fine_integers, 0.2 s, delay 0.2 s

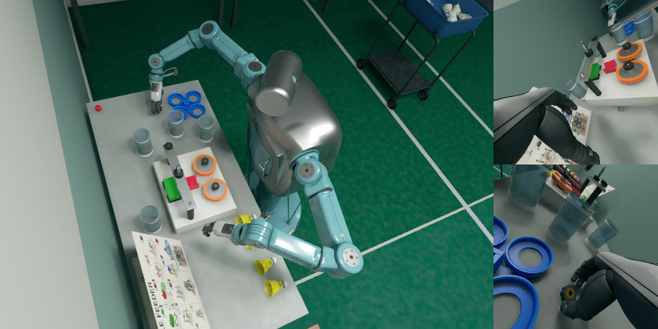R 452 -486 26, 0 0 -100, 50 87 -1, 39, tips 15 20 124, 21 74 125, 4 74 125. L 443 297 222, 0 0 -100, -71 70 0, 85, tips 15 3 125, 21 -97 126, 4 -96 125. Base. Camera 657 614 1330, -31 -42 -85, -91 40 13
45248,-48626,2594,-8106,-30325,74,3874,1491,2005,12386,2107,7356,12481,421,7401,12495,44321,29668,22178,12089,-28970,-1,8470,1548,325,12454,2106,-9651,12575,355,-9639,12519,0,0,0

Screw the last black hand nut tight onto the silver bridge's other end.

45181,-48699,1794,-8134,-30333,90,2847,1496,2532,12385,2090,6911,12481,423,6752,12494,44301,29682,22189,12090,-28971,2,8459,1556,313,12458,2101,-9672,12570,360,-9661,12519,-11,6,0
